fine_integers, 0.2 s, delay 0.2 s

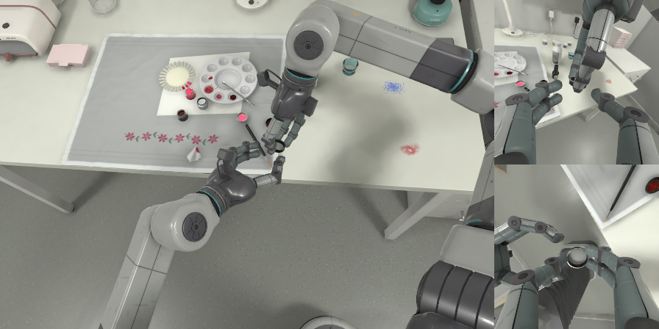R 471 -413 200, 5 42 -91, -11 -90 -42, 25, tips 0 -21 145, 12 20 146, -12 21 146. L 476 -374 202, -11 -90 -42, -98 2 22, 43, tips 0 31 146, 12 -29 147, -12 -29 147. Camera 290 -124 855, 29 -30 -91, -85 -52 -10
47098,-41273,19963,-26994,1698,-386,2457,0,-2133,14475,1152,1992,14643,-1152,2075,14612,47623,-37388,20168,15640,-13880,7509,4302,0,3074,14559,1151,-2937,14685,-1152,-2938,14685

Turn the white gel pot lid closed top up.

47110,-41310,20007,-26988,1715,-396,998,0,-1186,14176,1151,1292,14421,-1152,1290,14401,47578,-37808,20054,15652,-13874,7518,4357,0,3075,14595,1151,-3000,14683,-1152,-3001,14682
